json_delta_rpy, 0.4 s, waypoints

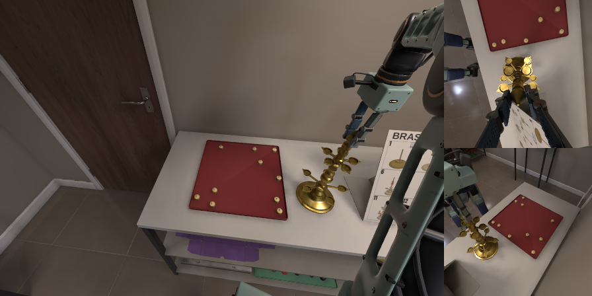R 553 -39 344, 0 0 -100, 95 32 0, 30. Camera -4 167 727, 66 27 -70, 38 -93 0

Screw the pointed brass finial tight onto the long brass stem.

{"arm": {"position": {"x": -0.5, "y": -2.0, "z": 0.0}, "rotation": {"roll": -0.2, "pitch": -0.1, "yaw": -50.5}, "grip": 0.00}}
